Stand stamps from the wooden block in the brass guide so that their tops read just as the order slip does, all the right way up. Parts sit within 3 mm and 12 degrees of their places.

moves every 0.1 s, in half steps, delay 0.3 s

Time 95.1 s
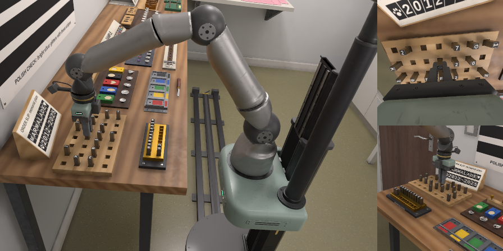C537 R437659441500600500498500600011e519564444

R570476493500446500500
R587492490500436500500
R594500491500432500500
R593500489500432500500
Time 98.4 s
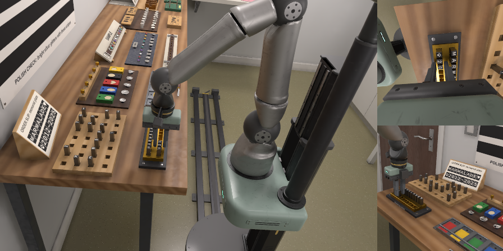C537 R495661434500600500400500499019e566546443

R468482516500526500500
R447494528500536500500
R427500538501546498500
R415500544500554500500
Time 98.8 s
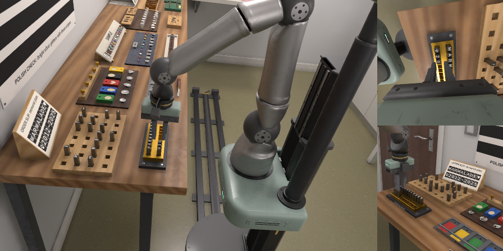C537 R494654435500600500400500503019e570545443

R410502547500558500500
R409500549500558500500
R409500549500558500500
R409500549502558501500
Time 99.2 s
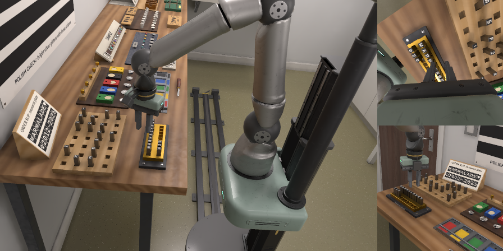C537 R478652443500600500408500539023e556547446

R408500546500558503500
R408500546500558503500
R410502547500558500500
R411502546500556500500
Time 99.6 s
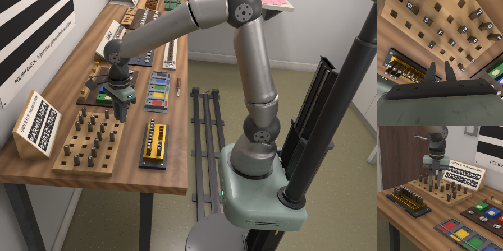C537 R458652454501600500434500575023e538553450

R419506542500548503500
R432512534500540503500
R454516525500530500500
R472516514500518500500
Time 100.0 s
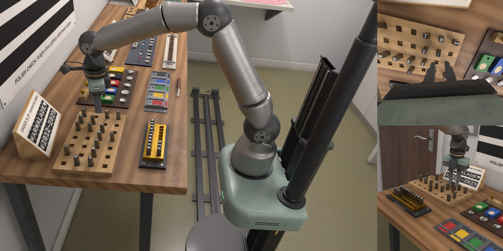C537 R438652465501600500474500596023e521562452

R488508506500508503500
hold
R500498500500500500500
hold
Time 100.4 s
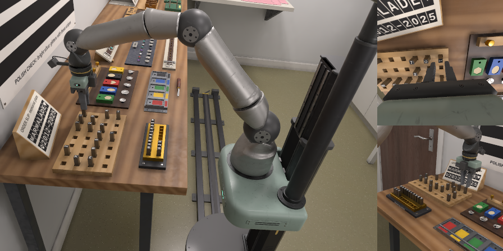C537 R426655470500600500497500600023e511571454

hold
R500518500
R500536500
R500534500
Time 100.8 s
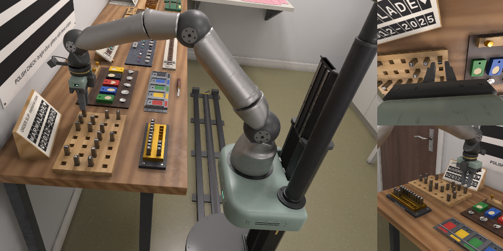C537 R426655471500600500498500600023e511571454

R500518500
R500508500
hold
hold
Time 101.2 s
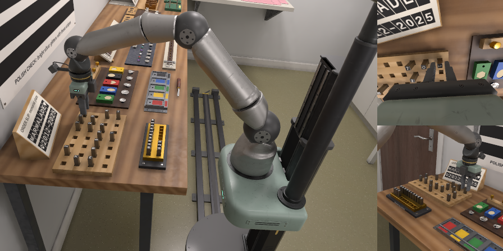C537 R426661471500600500498500600023e510572454

R500500500500500500477
hold
hold
hold
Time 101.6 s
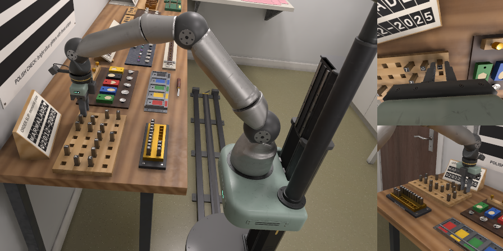C537 R426662471500600500498500600023e509572454

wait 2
R500488500
R500472500500498500500
R504456498500492500500
R509444494500486500500
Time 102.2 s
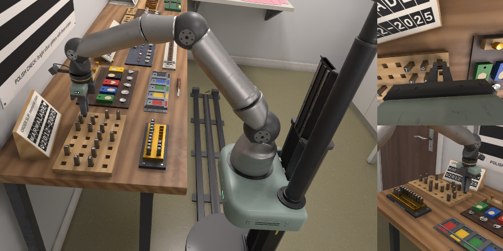C537 R426662471500600500498500600011e509572454

R528446486500476500500
R550458477500464500500
R571476468500452500500
R587492460500446500500
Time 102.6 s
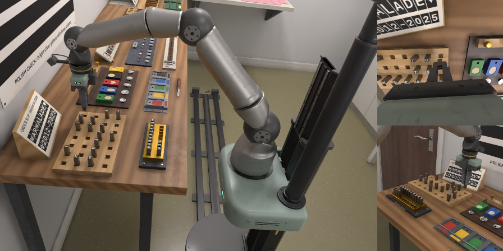C537 R428651470500600500490500599011e513569454

R591498458500444500500
R593498459501442498500
R594500458501442498500
R593500455498442499500
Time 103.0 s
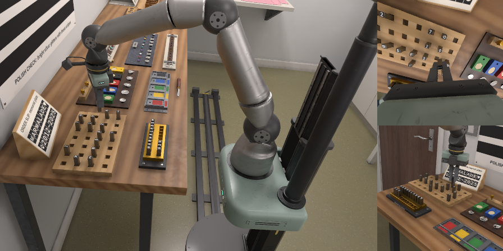C537 R444647462499600500454500589011e527559452

R592500457498442499500
R591500458501442498500
R592500457501442498500
R589500457498444499500
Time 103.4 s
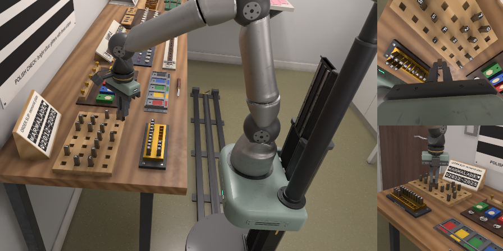C537 R463647453499600500423499564011e545550449

R580502463498450499500
R568504469501460498500
R548506479501472498500
R528506486498482499500
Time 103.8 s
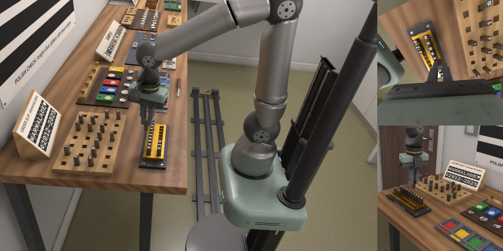C537 R483647444499600500403499524011e563546445

R512504494498490499500
hold
hold
R500516500
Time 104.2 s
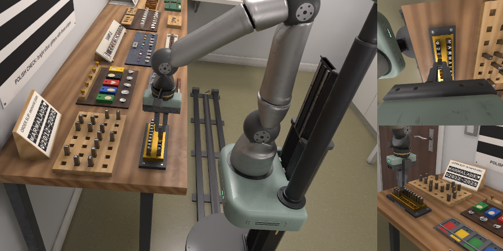C537 R495649438500600500400500500011e573545443

R500534500
R498540499
R500536500
R500528500
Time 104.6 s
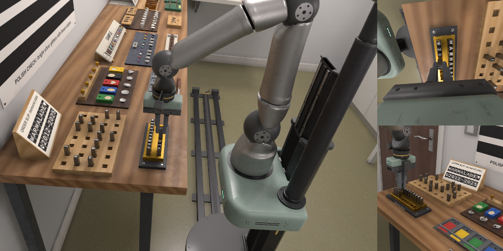C537 R495651439500600500400500499011e573545443

R500520500
R500516500
R500510500500500500510
R500504500500500500508
